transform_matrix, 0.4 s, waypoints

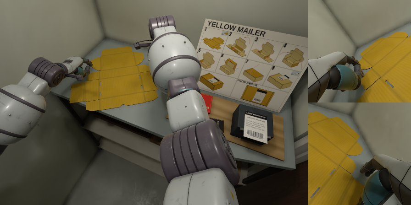R 938 -101 922, -14 -17 -98, 92 34 -19, 119, tips 21 -14 152, 30 130 154, 6 130 154. L 860 262 889, 24 4 -97, -96 -14 -24, 0, tips 44 -96 117, 40 -136 150, 7 -50 80. Base. Camera 337 -177 1463, 58 9 -81, 14 -99 -1
right matrix: -0.367 0.919 -0.140 0.938 0.924 0.344 -0.166 -0.101 -0.105 -0.191 -0.976 0.922; gripper: 0.119; thumb: 0.021 -0.014 0.152; index: 0.030 0.130 0.154; middle: 0.006 0.130 0.154
left matrix: 0.145 -0.961 0.235 0.860 -0.989 -0.138 0.043 0.262 -0.009 -0.239 -0.971 0.889; gripper: 0.000; thumb: 0.044 -0.096 0.117; index: 0.040 -0.136 0.150; middle: 0.007 -0.050 0.080
base: 0.000 0.000 0.000

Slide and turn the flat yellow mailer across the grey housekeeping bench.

right matrix: -0.367 0.919 -0.142 0.940 0.924 0.343 -0.167 -0.099 -0.105 -0.192 -0.976 0.880; middle: 0.006 0.130 0.155
left matrix: 0.145 -0.961 0.235 0.861 -0.989 -0.138 0.044 0.262 -0.010 -0.239 -0.971 0.847; thumb: 0.044 -0.096 0.118
